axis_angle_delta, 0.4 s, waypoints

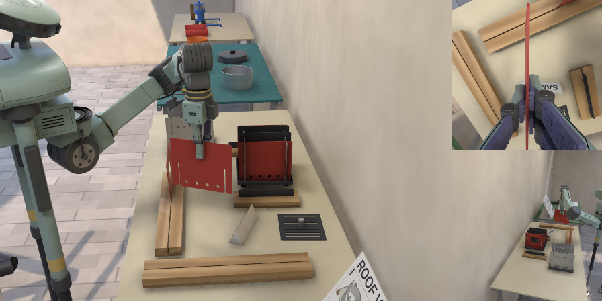R 487 -273 253, 0 -1 -100, 77 64 -1, 2. Base. Camera -16 -1260 805, 45 77 -45, 86 -51 -2

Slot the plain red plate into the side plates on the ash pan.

position: 8.6 11.6 1.7; rotation: 0.01 0.00 -1.00 17.4; gripper: 0.0
